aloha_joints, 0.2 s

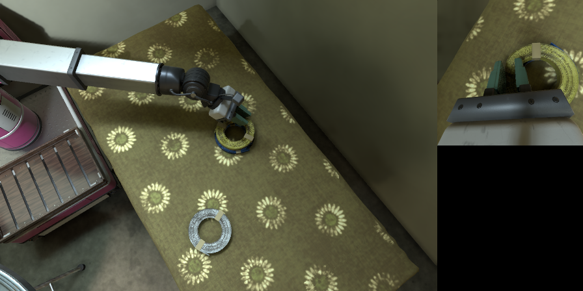R joints -49 89 214 200 -19 -37 -157, 683 812 799, 66 48 -58, 58 -81 0, 19. Camera 944 543 1571, -28 19 -94, 55 84 1
[-0.861, 1.556, 0.214, 0.200, -0.328, -0.640, -2.737, 0.21]

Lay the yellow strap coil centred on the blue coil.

[-0.860, 1.555, 0.213, 0.200, -0.320, -0.637, -2.738, 0.60]
